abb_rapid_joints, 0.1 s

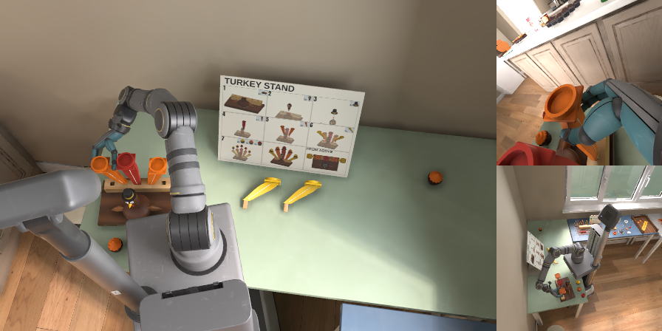R joints 5 65 31 78 23 78 -39, 359 240 153, -93 5 -36, 17 93 -32, 38, tips 13 13 104, 18 64 105, 4 64 105. Torso joints 587. Base. Camera -343 -89 1474, 43 -6 -90, -18 -98 -2
MoveAbsJ [5.3,65.0,30.8,77.6,23.3,78.0,-38.9], vmax, fine, tool0;
g_MoveTo 38.4;
Set_thumb [12.7,12.7,104.3];
Set_index [18.0,63.6,105.2];
Set_middle [3.9,63.7,105.3];
Set_torso [586.8];
Set_base [0.0,0.0,0.0];

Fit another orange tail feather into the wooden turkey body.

MoveAbsJ [5.1,66.0,30.6,77.2,23.1,77.6,-39.4], vmax, fine, tool0;
g_MoveTo 23.4;
Set_thumb [13.7,27.5,101.7];
Set_index [17.6,52.8,103.3];
Set_middle [3.9,58.0,104.0];
Set_base [0.3,0.1,0.0];
